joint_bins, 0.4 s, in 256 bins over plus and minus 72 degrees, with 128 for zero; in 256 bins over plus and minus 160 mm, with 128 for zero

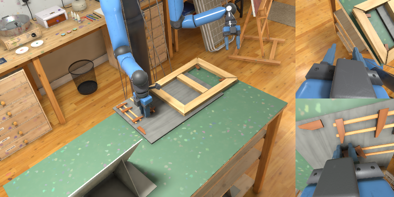R joints 16 7 97 0 -104 71, 462 -324 28, 0 0 -100, -100 -5 0, 24. L joints 44 -5 115 38 -99 -70, 419 355 95, 50 -35 -79, -58 -82 0, 55. Torso joints 722. Base. Camera 1387 -829 1028, -66 38 -65, 58 81 -11

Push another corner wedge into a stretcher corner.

128 128 128 128 128 128 56 128 128 128 128 128 128 148 128 128 128 128
